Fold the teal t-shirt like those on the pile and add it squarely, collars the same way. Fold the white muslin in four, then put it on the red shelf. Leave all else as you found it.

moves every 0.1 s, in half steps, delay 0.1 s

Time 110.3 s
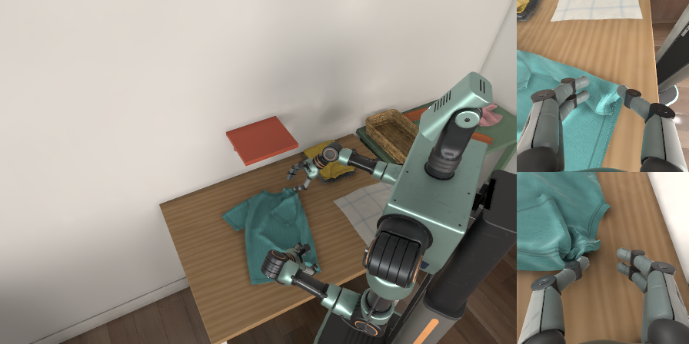C548 R529811520435576498473479594040t500471646i512528647m488528646e634764478 L538805423558568546549516414040t500529645i512473647m488472647e572767355

R447498479500492500500 B492500475
R445498477500490500500 B492500475
R445496477500490500500 B492500475
R445496477500490500500 B491501475
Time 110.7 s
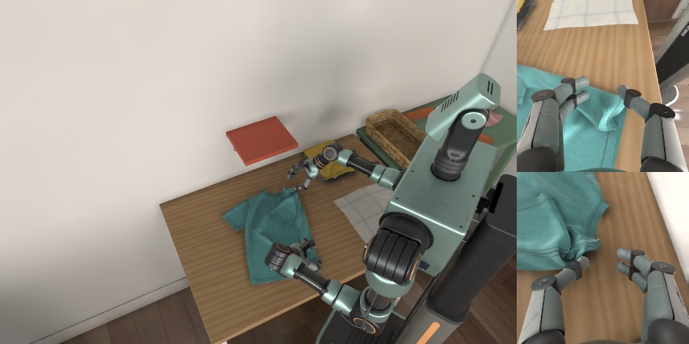C548 R529811520435576499474479594040t500471646i512528647m488528646e631764472 L543805427561568541542516411040t500529645i512473647m488472647e572767357

R447498479500490500500 B492501475
R447498477500490500500 B492500475
R447498479500490500500 B492500476
R447498479500490500500 B492500476
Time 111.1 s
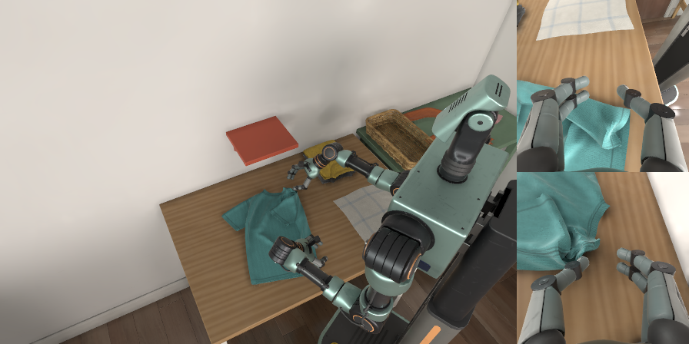C548 R529810520435576498473479594040t500471646i512528647m488528646e627762468 L548805430564568536535517408040t500529645i512473647m488472647e572767358

R451496479500492500500 B493500477
R451496479500492500500 B493500477
R452498481500492500500 B493501478
R452498481502492500500 B493501479
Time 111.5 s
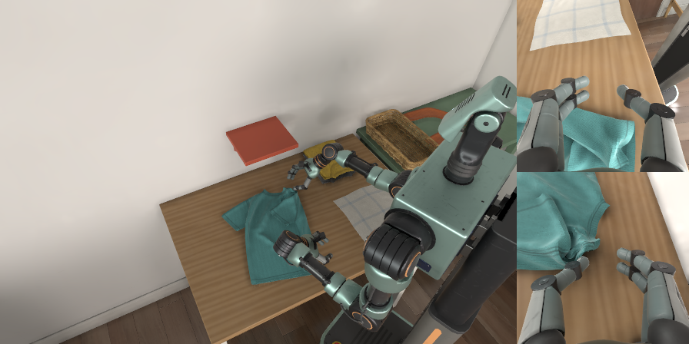C548 R529810520435576498474480594040t500471646i512528647m488528646e625759466 L554805433566568532529516406040t500529645i512473647m488472647e573767359

R456496481502492500500 B493500480
R458496483500492500500 B493500480
R460498485500492500500 B494500481
R460498483500494502500 B494500482
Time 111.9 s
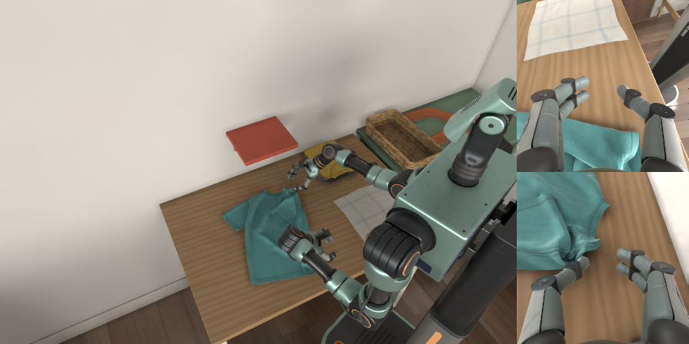C548 R530810520435576499474479594040t500471646i512528647m488528646e624755465 L559805435568568528523516404040t500529645i512473647m488472647e573767360

R462498483500494502500 B495500483
R466498485500494500500 B495500484
R468496487500494500500 B495500486
R470496489500494500500 B495500487
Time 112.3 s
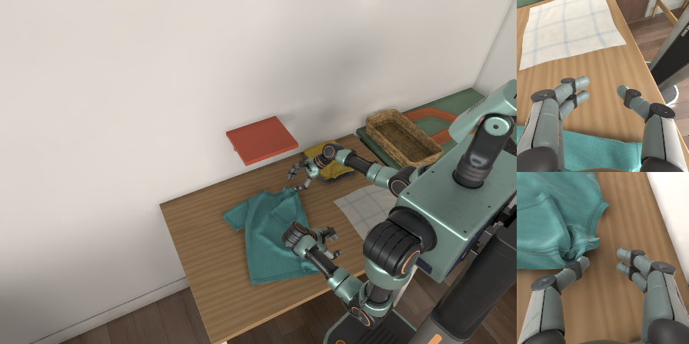C548 R530811520435576499474479594040t500471646i512528647m488528646e623751465 L563805436570568524518516403040t500529645i512473647m488472647e573767361

R474496487 B496500487
R476496487500496500500 B497500488
R480498492500496500500 B497500490
R484498494500496500500 B497500492
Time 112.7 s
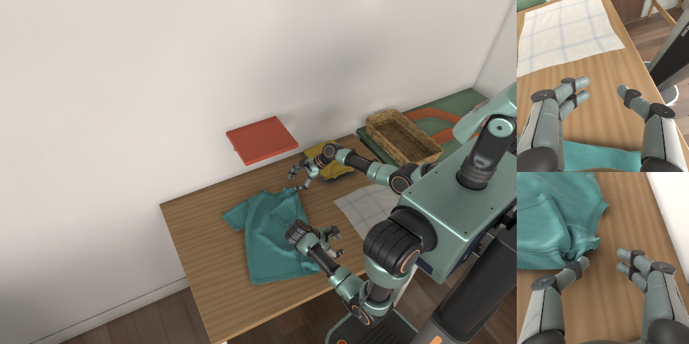C548 R530810520435576499474479594040t500471646i512528647m488528646e622747465 L566805437570568521514517402040t500529645i512473647m488472647e573767362

R486498494 B497500493
R488498492500498500500 B498500494
R490496494 B499500495
R494496496500498500500 B499500496
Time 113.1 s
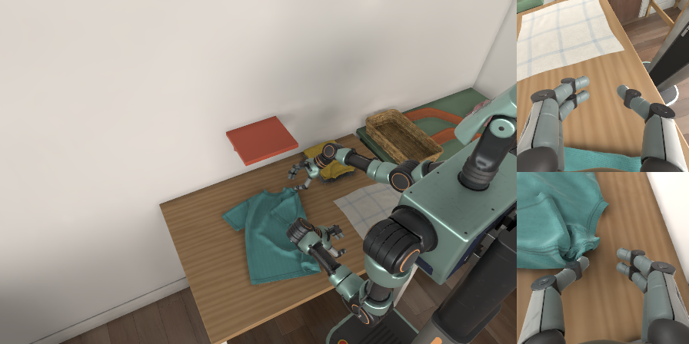C548 R530811520435576499474479594040t500471646i512528647m488528646e622745466 L568805438571568520512517402040t500529645i512473647m488472647e574767362

R498498498
R500498498
hold
hold
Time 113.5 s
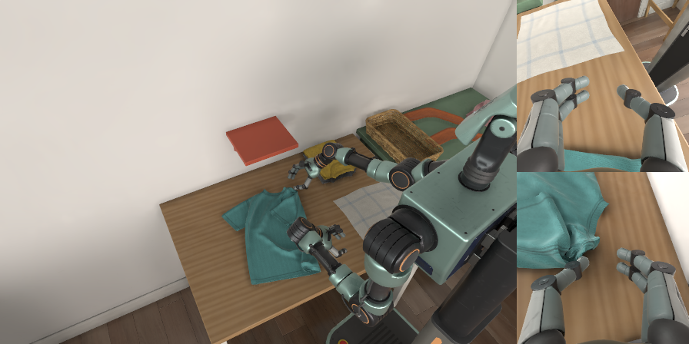C548 R530810520435576499474480594040t500471646i512528647m488528646e622743467 L568805438571568519511516402040t500529645i512473647m488472647e574767362

L494496502498494500500t500498500i500503500m500503500
L488494508494488502500t500495500i500505500m500505500
L480492513492482502500i500505500
L474490515488476502500t500495500i500504500m500505500
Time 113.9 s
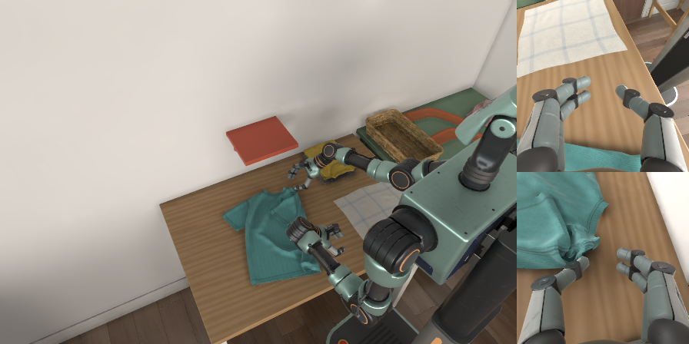C548 R530810520435576499474479594040t500471646i512528647m488528646e622743467 L566805439569569522517514402034t500526645i512476647m488475647e573767362

R502498498 L466488519486470502500m500502500
L461488523486466504500t500494499i500505499m500505499
L461488523486466504500t500499500i500501500m500501500
L463490523484466502500
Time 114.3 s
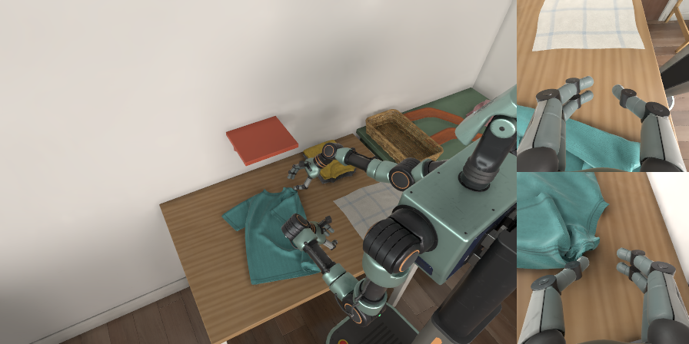C548 R530811520435576499474479594040t500471646i512528647m488528646e622743467 L558803444563572529538504408025t500521645i512480646m488479646e568767362

L463490527484466502500
L465492527484468504500
L465492527484466504500
L467492527486466504500
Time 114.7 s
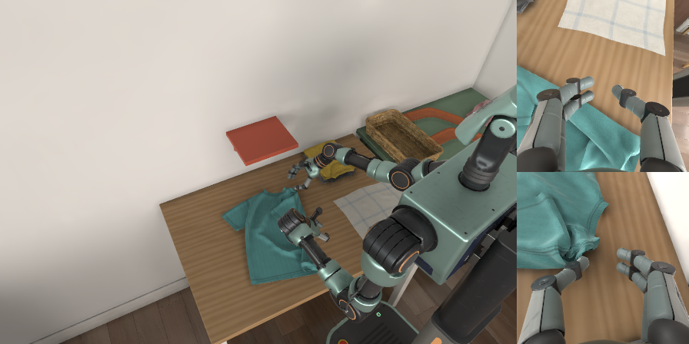C548 R530811520435576499474479594040t500471646i512528647m488528646e622743467 L550801450553577535560494420025t500522645i512479647m488479646e565767365

L467494529486466504500
L465494531484466504500
L467496531484468504500
L469496535484466504500
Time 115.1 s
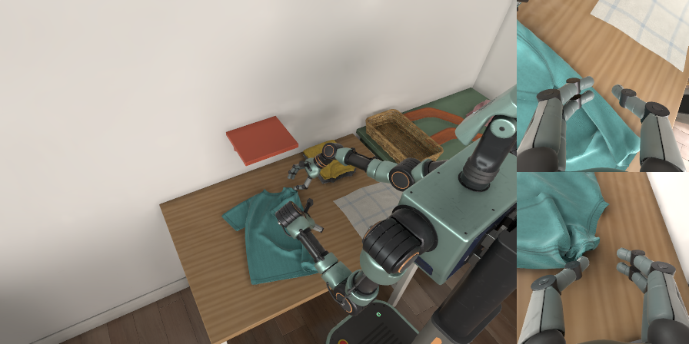C548 R530810520435576499474479594040t500471646i512528647m488528646e622744467 L542800457543582537578488439026t500522645i512479647m488479646e563767370

L471496535486466504500
L471496535486466504500
L471498537484468504500
L471500539484468504500
